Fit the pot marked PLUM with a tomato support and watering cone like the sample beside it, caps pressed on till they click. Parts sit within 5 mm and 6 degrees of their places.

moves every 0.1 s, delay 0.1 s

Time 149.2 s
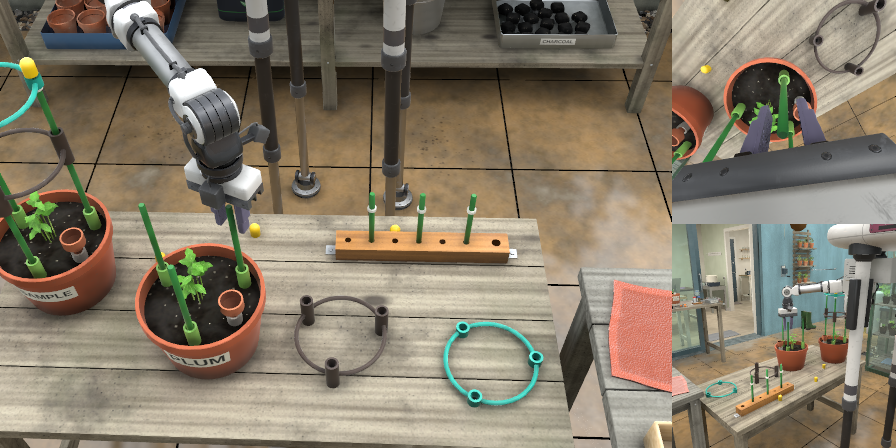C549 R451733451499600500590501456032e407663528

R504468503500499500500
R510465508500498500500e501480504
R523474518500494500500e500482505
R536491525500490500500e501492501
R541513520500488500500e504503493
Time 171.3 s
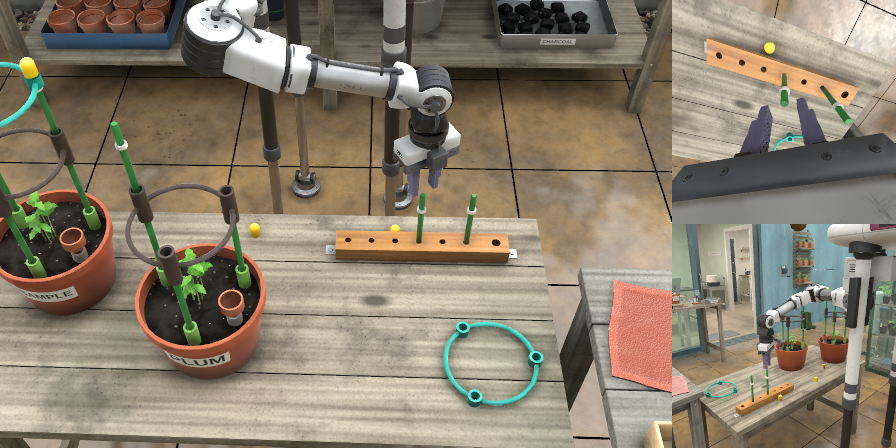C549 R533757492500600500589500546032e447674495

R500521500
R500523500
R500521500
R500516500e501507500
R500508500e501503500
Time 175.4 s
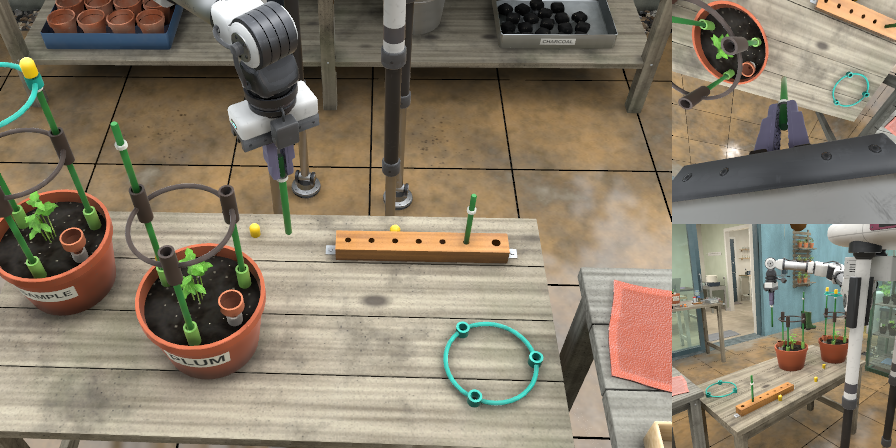C549 R471689437499600500589501546010e425643514

R459473478
R456476479
R453480481e509493496
R452483483e511493494
R453485484e515496491
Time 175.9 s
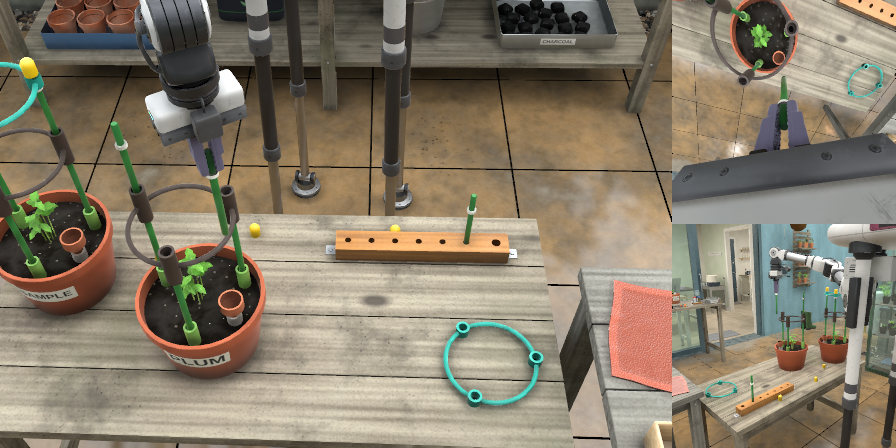C549 R447676426499600500589501546010e430640511

R457489485e519499488
R471499490
R485508494
R494509497
R498504499500500500500
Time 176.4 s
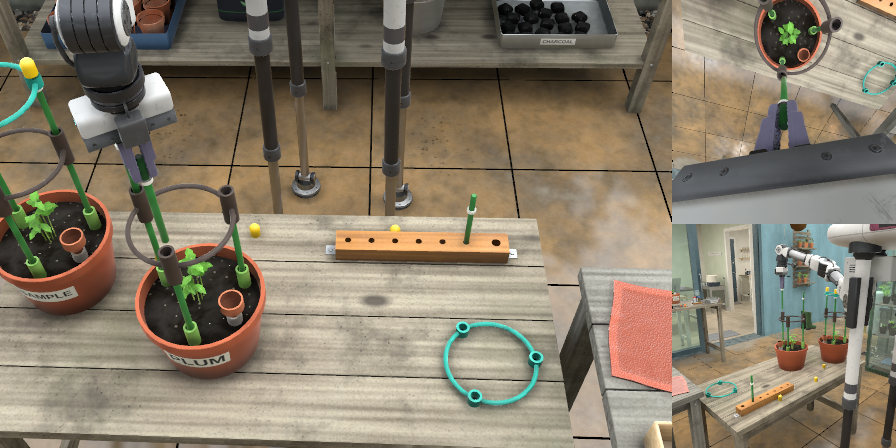C549 R431674420499600500589501546010e435641507

hold
hold
hold
hold
R501506500
R501511501
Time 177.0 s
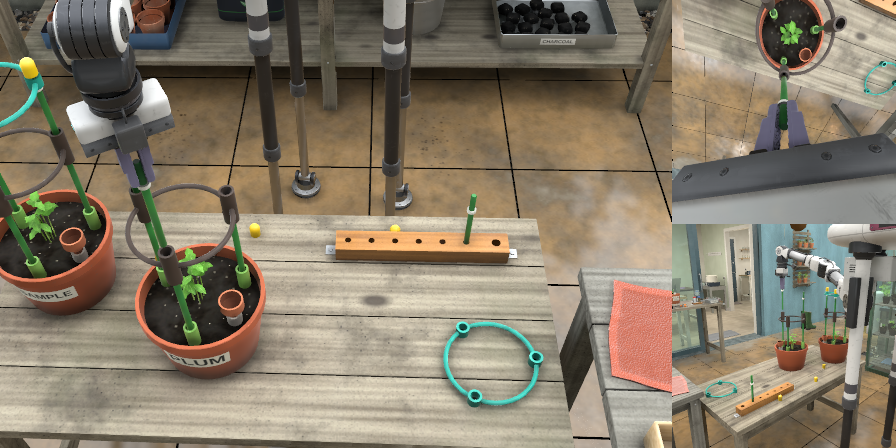C549 R431674420499600500589501546010e435642507

R500515501
R500515500
R500515500
R500515500
R500514500
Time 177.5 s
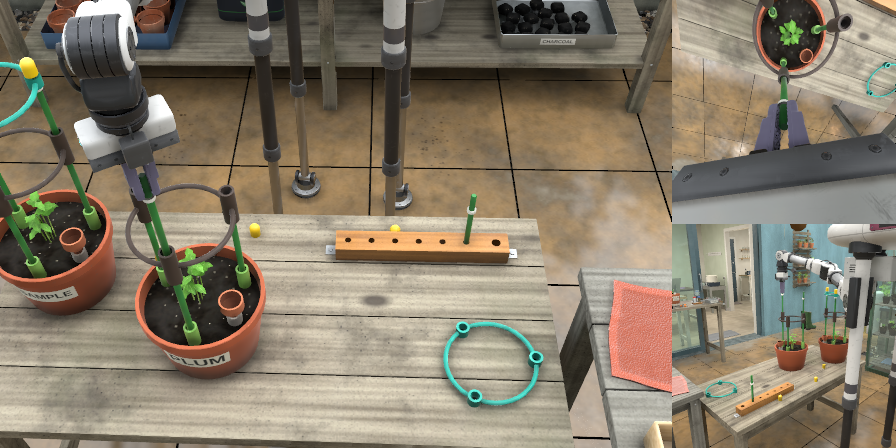C549 R431682421499600500589501546010e431645508

R500512500
R500507500
hold
hold
hold
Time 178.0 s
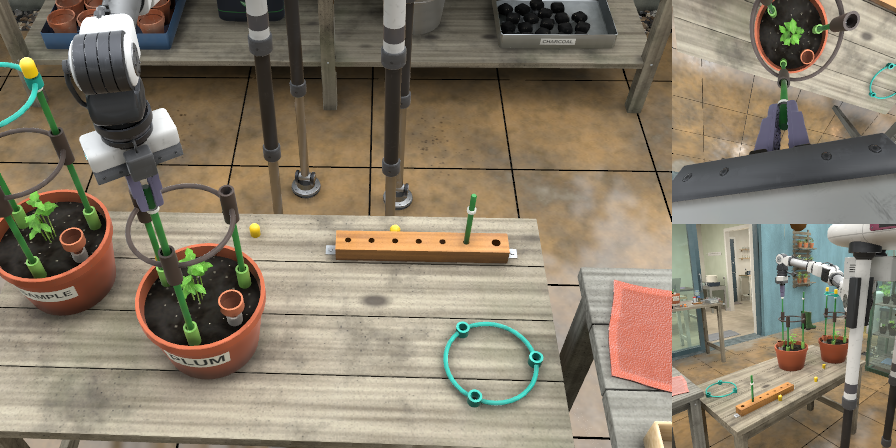C549 R431686421499600500589501546010e429647509

hold
R500500500500500500522
hold
hold
hold
hold
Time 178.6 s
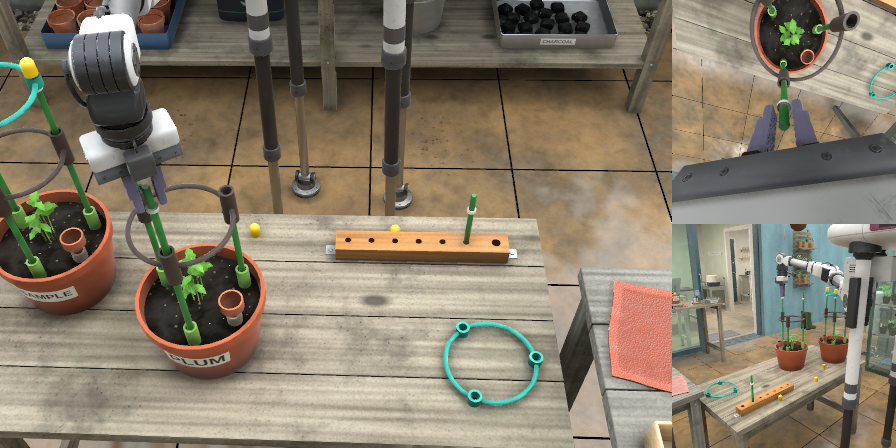C549 R431686421499600500589501546032e429647509

hold
hold
hold
R500491500
R502480501e507487499
R509472505
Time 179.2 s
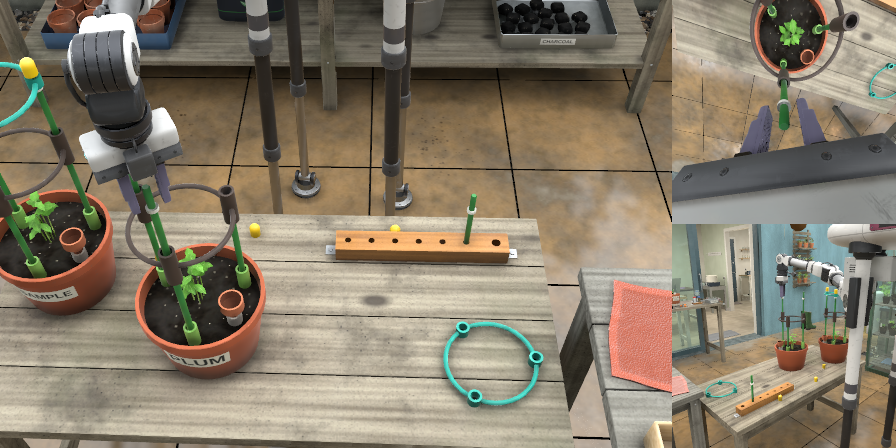C549 R431684421499600500589501546032e431645509

R519472510
R531483517
R541498523e483493517
R545510525e483497515
R545517525e486502511
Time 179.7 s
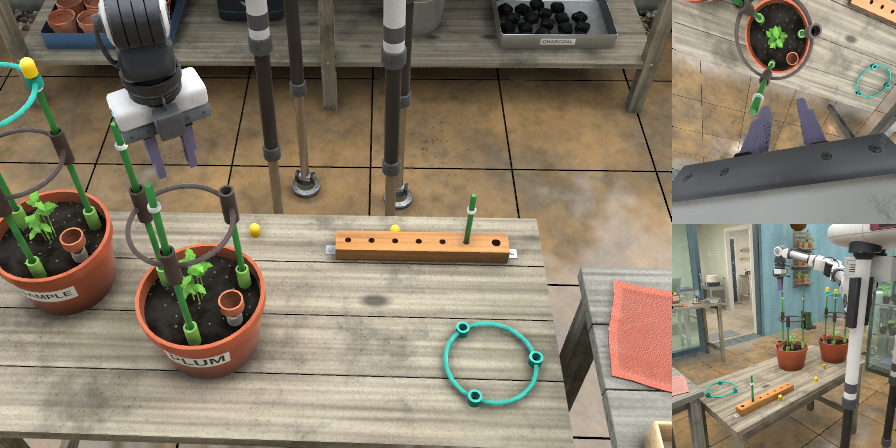C549 R446676429499600499589502546032e426640515

R544523523e489506507
R543526523e492508504
R541528523e494509502
R541529522e497509499
R541529521e499509497
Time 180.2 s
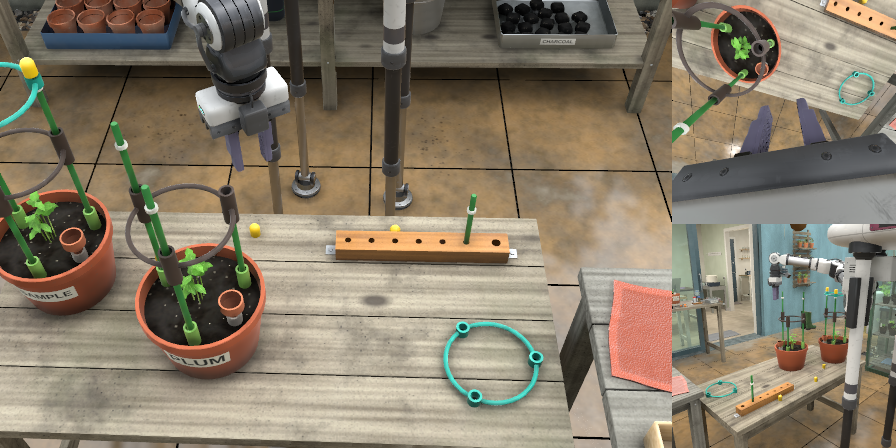C549 R469689442499600499589501546032e422643517

R541528522e501509495
R540528522e504509492
R540528522e506509491
R540528522e509509489
R541528522e512508487
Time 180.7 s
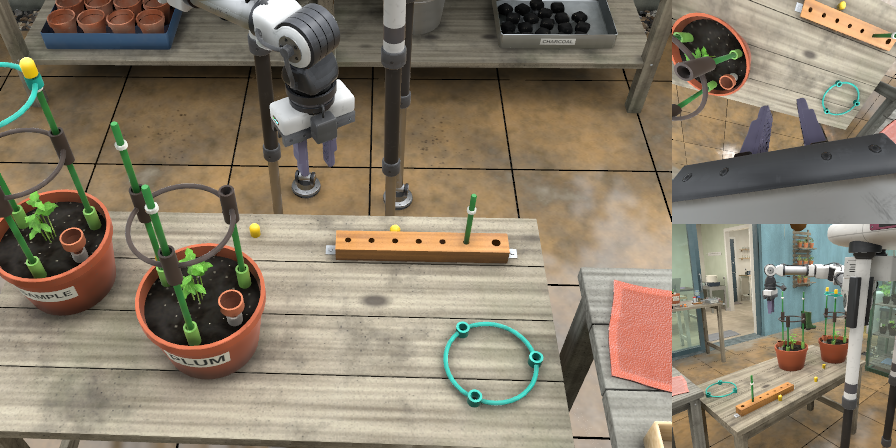C549 R491704454499600499589501546032e424648513

R541528522
R541528522
R540529522
R540528522e521510483
R540528522e523510483
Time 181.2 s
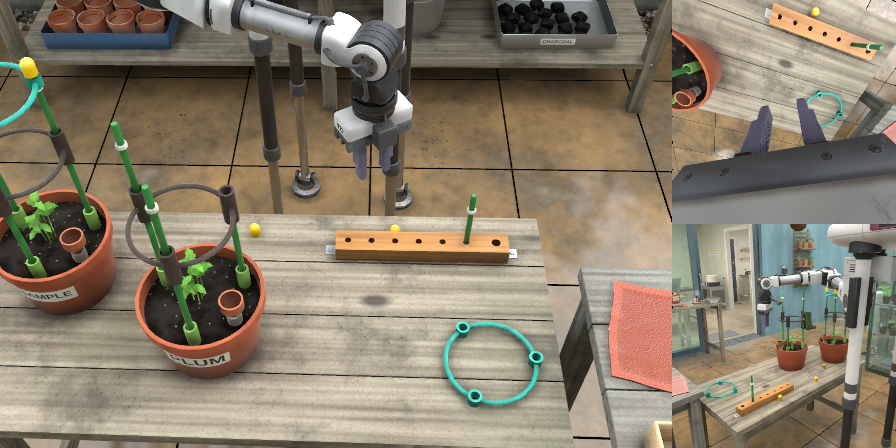C549 R513719466500600500589501546032e433653504

R540528521e527511482
R540528522e530513482
R540528522e531513483
R540528522e533514484
R540528522
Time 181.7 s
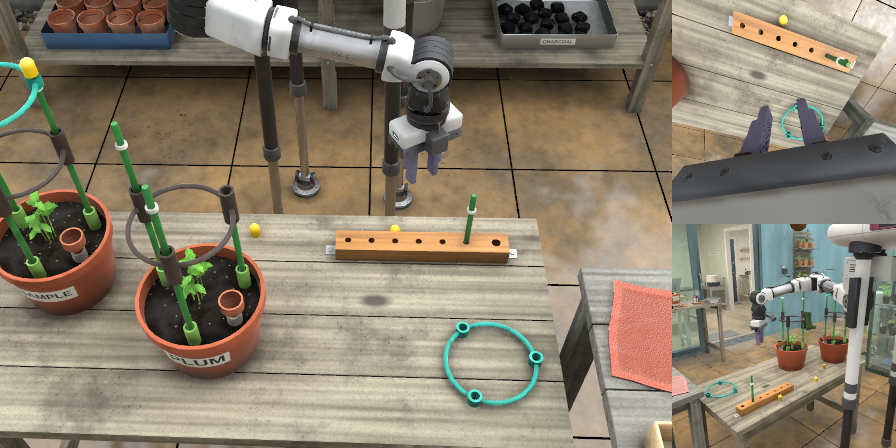C549 R534734478500600500589500546032e449660495

R540528521
R540528521
R536529519
R529530516e531517493
R517526510e520511496
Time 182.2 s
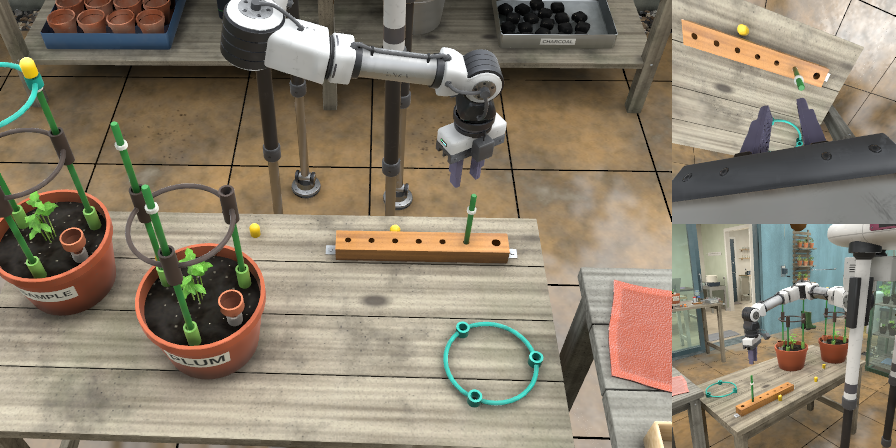C549 R554750489500600500589500546032e468670489

R507520504
R501511501
hold
hold
R500507500
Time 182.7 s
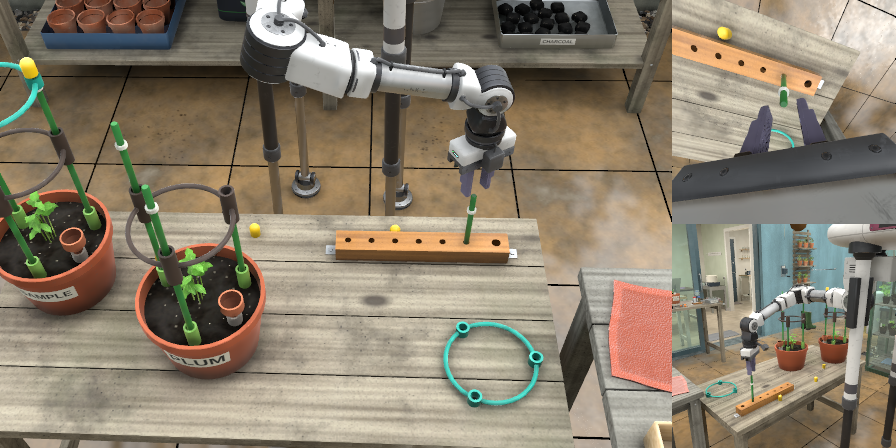C549 R557757490500600500589500546032e471673489

R500515499
R500522499
R500524500
R500521500
R500515500
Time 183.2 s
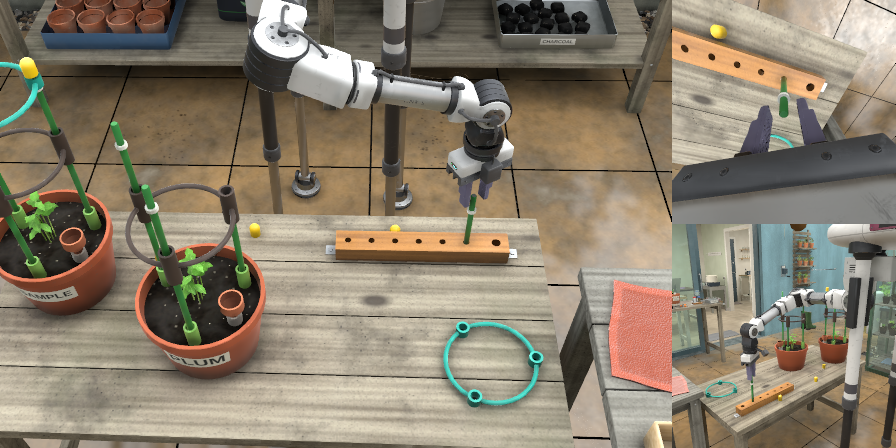C549 R557766490500600500588500547032e472679489

R500508500e502501500
hold
hold
R500500500500500500468
hold
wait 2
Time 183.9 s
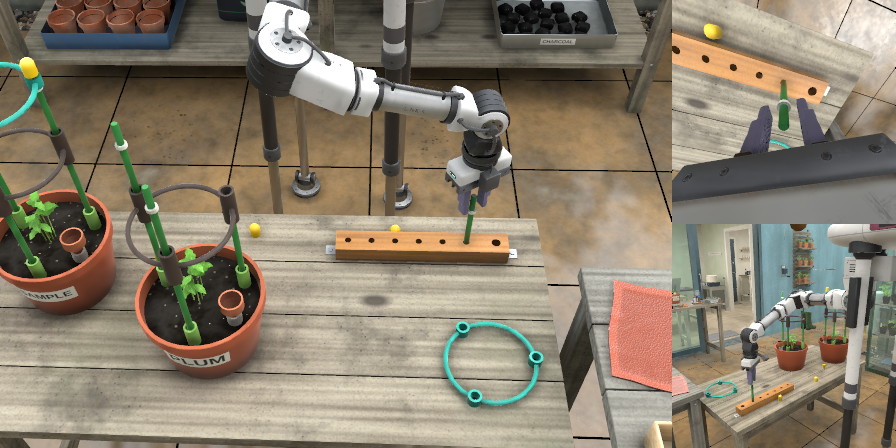C549 R557769490500600500588500547032e473679489

hold
hold
hold
hold
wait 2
R500490500
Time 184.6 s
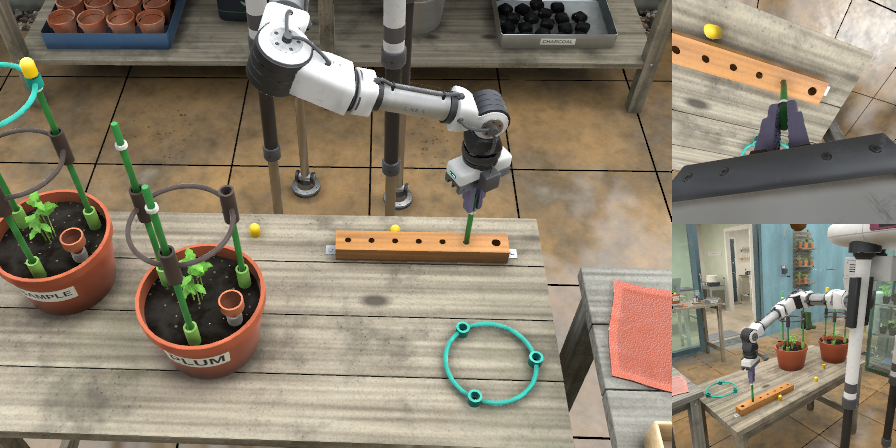C549 R557769490500600500588500547010e473679489

R500481500
R499474500
R499472499
R498471499e496481499
R495471498
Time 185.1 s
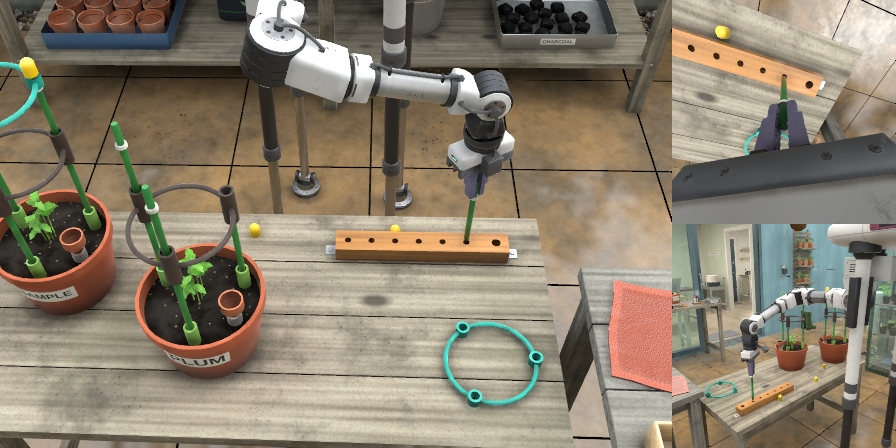C549 R557756490500600499588500547010e470672489

R487471496
R478471492
R469470488e467479508
R461469486
R458468485
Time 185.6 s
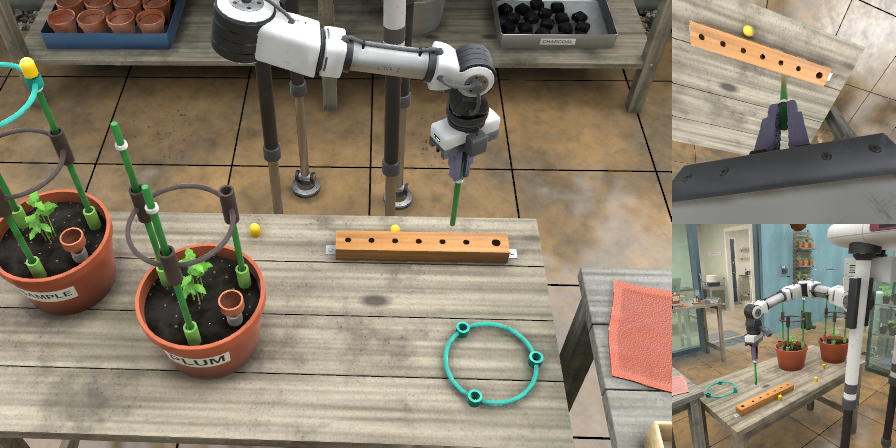C549 R544740485501600499589500547010e456662493

R458469485
R458469484e464482518
R458469484e465481520
R458469485e466483522
R458469485e469485523
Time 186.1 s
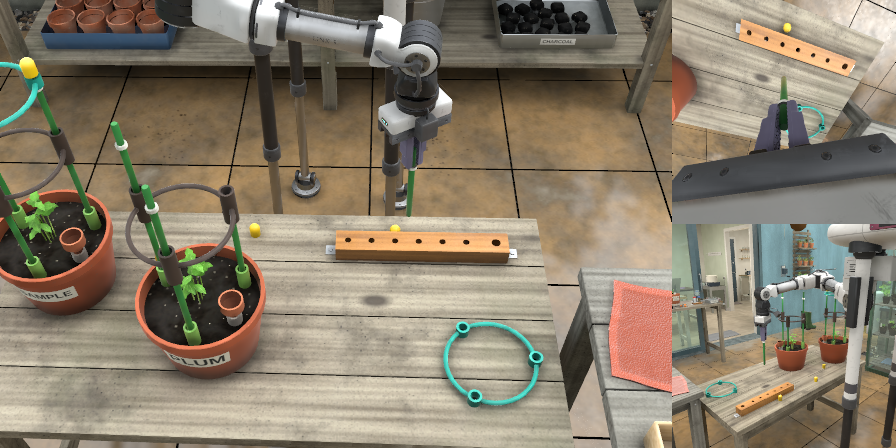C549 R521724477500600499589500547010e435653503

R458469484e471487523
R458469484e474488523
R457469485e477488523
R458469485e479489522
R458469485e482490521
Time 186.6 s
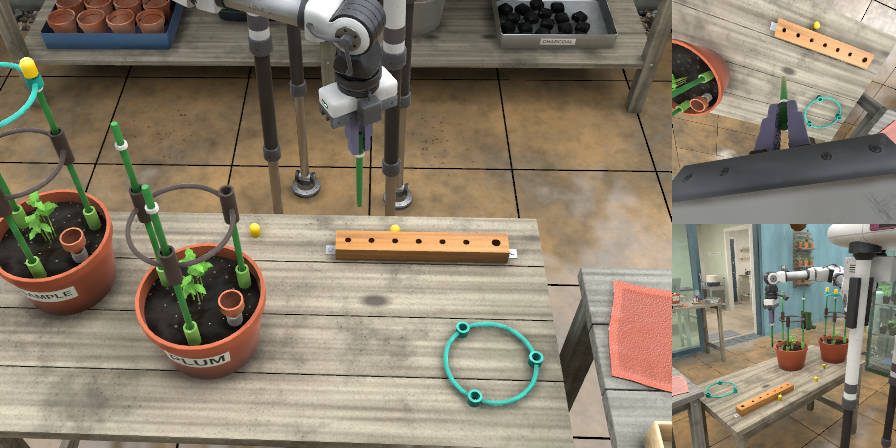C549 R499707468500600500589500546010e422647515

R458469484e484490520
R458469484e487491518
R458469484e489491517
R458469485e492490515
R458468485
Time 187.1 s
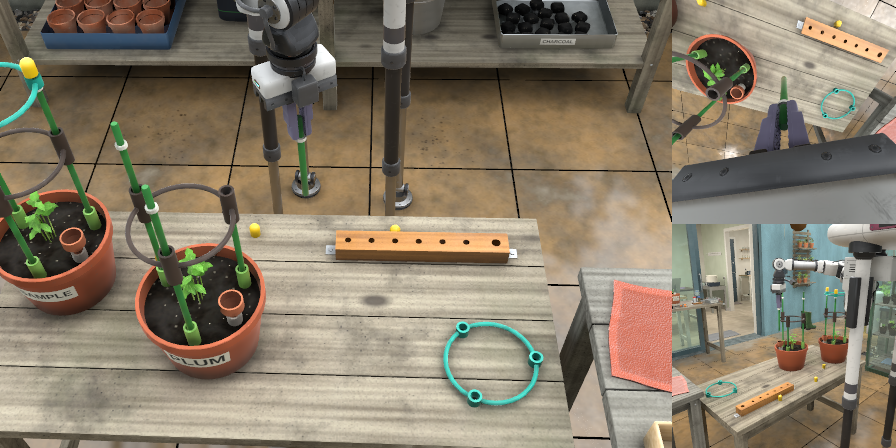C549 R476690460500600500589500546010e415642525

R458468485
R458470485
R460471485e500490506
R464475486e502490504
R475488491
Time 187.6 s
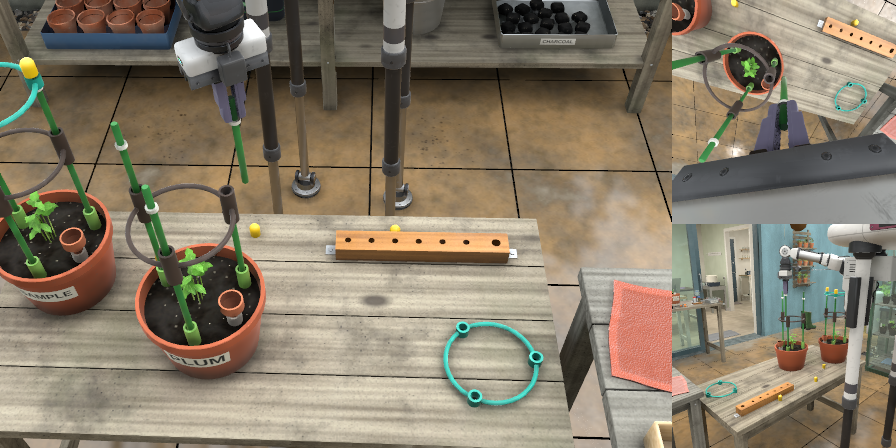C549 R455674452500600500589500546010e414638529

R486502495
R494506497
R498503499
hold
hold
